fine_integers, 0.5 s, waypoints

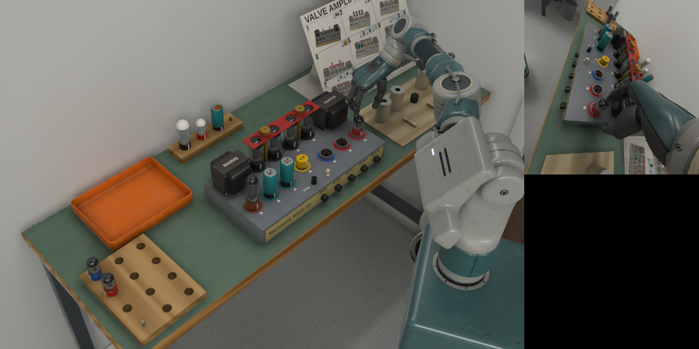R 303 -719 143, 0 0 -100, 76 65 0, 41, tips 15 21 125, 26 82 127, 6 72 125, -10 40 66, -22 40 59. Base. Camera 151 604 1175, 23 -67 -70, -95 -32 0
30335,-71873,14330,13158,28476,19,4066,1505,2114,12476,2624,8154,12747,632,7206,12488,-981,4031,6604,-2156,3956,5907,0,0,0

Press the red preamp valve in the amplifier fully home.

30358,-71881,14483,13152,28468,-31,3628,1512,2125,12478,2357,7256,12584,635,7215,12487,-987,4023,6532,-2136,3953,5877,13,-23,2
